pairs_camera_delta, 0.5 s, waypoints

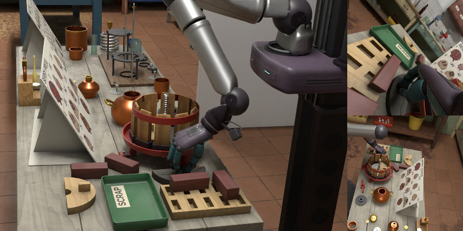R 28 148 1595, -15 85 51, -95 2 -31, 10, tips 15 35 124, 21 59 125, 4 59 125, -12 54 121, -28 56 109. Base. Camera 799, 6 -92 -39

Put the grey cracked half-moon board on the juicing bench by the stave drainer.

position x=-1 y=-10 z=-5 rotation rx=+0.2 ry=-1.1 rz=-0.5 grip=+17 thumb thumb_x=+0 thumb_y=-8 thumb_z=+0 index index_x=+0 index_y=+7 index_z=+0 middle middle_x=+0 middle_y=+8 middle_z=+0 ring ring_x=+0 ring_y=+13 ring_z=+0 little little_x=+0 little_y=+11 little_z=+0 | base forward=+0 left=+0 turn_left=+0.0
